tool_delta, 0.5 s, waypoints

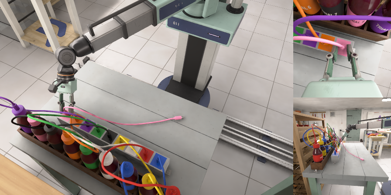R -341 782 524, -10 82 -56, -98 0 18, 27. Base. Camera 1666, -1 80 60, 100 1 0

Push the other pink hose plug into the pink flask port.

R482496461500500500500 B500500500
